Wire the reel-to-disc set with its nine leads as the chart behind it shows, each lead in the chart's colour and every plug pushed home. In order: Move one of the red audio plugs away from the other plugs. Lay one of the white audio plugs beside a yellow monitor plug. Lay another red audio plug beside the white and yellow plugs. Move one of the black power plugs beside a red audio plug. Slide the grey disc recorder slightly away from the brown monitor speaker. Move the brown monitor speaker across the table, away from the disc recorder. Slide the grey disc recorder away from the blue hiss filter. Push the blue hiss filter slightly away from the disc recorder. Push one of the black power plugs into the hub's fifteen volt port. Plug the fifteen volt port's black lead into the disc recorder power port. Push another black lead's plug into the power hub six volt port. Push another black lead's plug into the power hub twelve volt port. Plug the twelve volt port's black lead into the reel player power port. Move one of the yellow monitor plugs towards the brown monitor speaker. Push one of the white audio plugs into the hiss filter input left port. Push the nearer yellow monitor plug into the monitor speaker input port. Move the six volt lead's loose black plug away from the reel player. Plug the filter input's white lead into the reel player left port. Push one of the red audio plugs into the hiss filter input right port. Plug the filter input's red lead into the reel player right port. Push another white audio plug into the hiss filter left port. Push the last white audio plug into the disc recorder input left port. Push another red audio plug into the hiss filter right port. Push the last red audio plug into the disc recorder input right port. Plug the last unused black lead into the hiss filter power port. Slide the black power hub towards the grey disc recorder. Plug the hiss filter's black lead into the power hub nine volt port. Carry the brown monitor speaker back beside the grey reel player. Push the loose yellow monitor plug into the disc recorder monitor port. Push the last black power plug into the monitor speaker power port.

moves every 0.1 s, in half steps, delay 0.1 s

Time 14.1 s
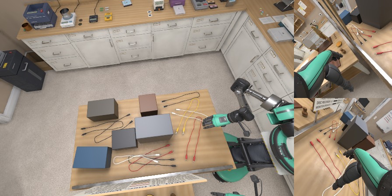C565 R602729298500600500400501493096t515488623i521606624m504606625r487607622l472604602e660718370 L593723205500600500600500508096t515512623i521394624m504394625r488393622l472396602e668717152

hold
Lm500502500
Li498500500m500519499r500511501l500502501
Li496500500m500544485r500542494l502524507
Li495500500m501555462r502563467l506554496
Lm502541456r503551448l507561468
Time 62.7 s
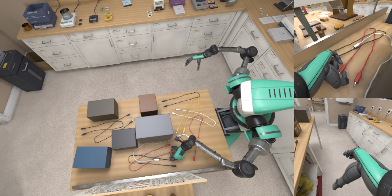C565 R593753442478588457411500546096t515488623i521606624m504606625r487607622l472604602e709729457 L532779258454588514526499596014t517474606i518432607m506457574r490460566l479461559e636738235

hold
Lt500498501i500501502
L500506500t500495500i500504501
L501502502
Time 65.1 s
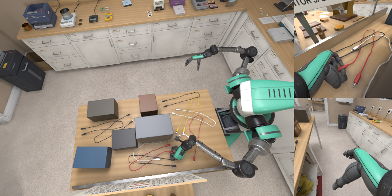C565 R593753442478588457411500546096t515488623i521606624m504606625r487607622l472604602e709729457 L532777259455588514526498596001t517465605i518442607m507456563r490459557l478459551e636737235

L512498501r500499499
L524496505
L545492509
L561490515
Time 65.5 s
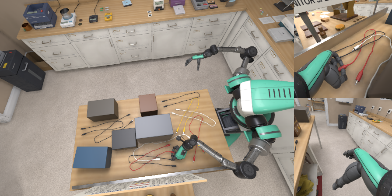C565 R593753442478588457411500546096t515488623i521606624m504606625r487607622l472604602e709729457 L535776259455588514526498596001t517465605i518442607m507455563r490458556l478458551e637737234

L572492521t502494497i502508495r499499500e535492470
L577496525499500498500t502492497i502510494e531490476
L576500530t502490496i502511493e526496480
L573500531499502498500t502488495i503513492e526498480
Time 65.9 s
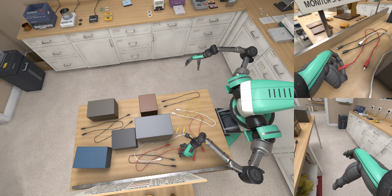C565 R593753442478588457411500546096t515488623i521606624m504606625r487607622l472604602e709729457 L552775265454588514526499597001t518465605i518443607m507455563r490457556l478458551e645736227

L560504528499508498500t502487494i503514491
L545502522500516496500t503485492i504515489
L522502516499524494500
L507502510497530493500t502488495i503514492m500499499r500499499
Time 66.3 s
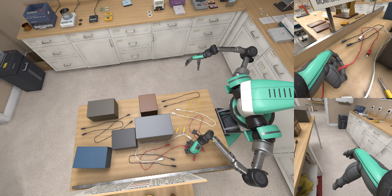C565 R593753442478588457411500546096t515488623i521606624m504606625r487607622l472604602e709729457 L561775269457589517533499594000t517465605i519443607m507455563r489457556l478458551e649736224

L499502507497534493500t502493498i502510495
L496502506498536495500t502494499i502509496
L496500506498536495500
L497500508498536495500t501493497
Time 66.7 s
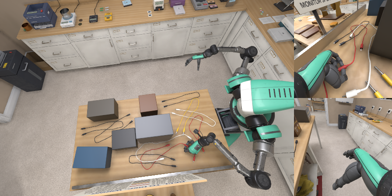C565 R593753442478588457411500546096t515488623i521606624m504606625r487607622l472604602e709729457 L561776271468591525558499582002t518466606i519443608m507454562r490456556l478458551e654737221

L496502506498532496500e516500491
L498508505497524497500
L499512503497514499500
L499514503500508500500
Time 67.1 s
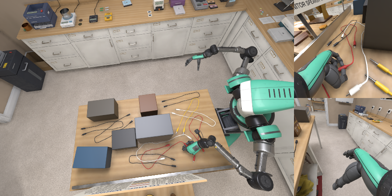C565 R593753442478588457411500546096t515488623i521606624m504606625r487607622l472604602e709729457 L561777273475593528571499570002t517466606i520443608m507454562r490456556l478458551e655737220

L500514500
L500510500
hold
Lt502491497i501509494
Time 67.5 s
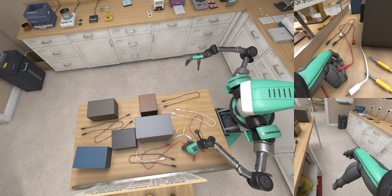C565 R593753442478588457411500546096t515488623i521606624m504606625r487607622l472604602e709729457 L561779273475593528573499569002t517466606i520443608m507454562r490456556l478458551e656738219

Lt502490496i501511493
Lt503488495i502513492
Lt502490496i502510494
Lt500497499i501504498
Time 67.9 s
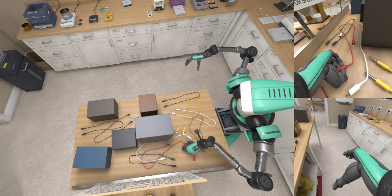C565 R593753442478588457411500546096t515488623i521606624m504606625r487607622l472604602e709729457 L561780273475593528573499569001t518465606i519444608m507454562r490456556l478458551e656738219

Lt500501500i501499500
Lt500502500i500499500
Lt500502500i500498500
Lt500503500i500498500
